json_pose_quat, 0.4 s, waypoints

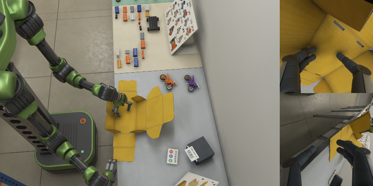R 456 -424 814, 28 74 -61, 0 64 77, 53, tips 0 -35 146, 12 34 147, -12 34 147. L 527 -83 821, 8 -23 -97, 91 42 -3, 52, tips 0 35 145, 12 -33 146, -12 -34 147. Base. Camera 611 -850 2419, 2 49 -87, 100 -8 -3
{"right": {"position": [0.456, -0.424, 0.814], "rotation": [0.129, 0.063, 0.896, 0.420], "gripper": 0.053, "thumb": [0.000, -0.035, 0.146], "index": [0.012, 0.034, 0.147], "middle": [-0.012, 0.034, 0.147]}, "left": {"position": [0.527, -0.083, 0.821], "rotation": [0.093, 0.534, 0.837, -0.075], "gripper": 0.052, "thumb": [0.000, 0.035, 0.145], "index": [0.012, -0.033, 0.146], "middle": [-0.012, -0.034, 0.147]}, "base": [0.000, 0.000, 0.000]}

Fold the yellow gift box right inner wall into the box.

{"right": {"position": [0.460, -0.380, 0.819], "rotation": [0.140, 0.090, 0.894, 0.416], "thumb": [0.000, -0.036, 0.146], "index": [0.012, 0.035, 0.147], "middle": [-0.012, 0.035, 0.147]}, "left": {"position": [0.525, -0.083, 0.817], "rotation": [0.093, 0.534, 0.837, -0.073], "gripper": 0.059, "thumb": [0.000, 0.036, 0.145], "index": [0.012, -0.046, 0.148]}}
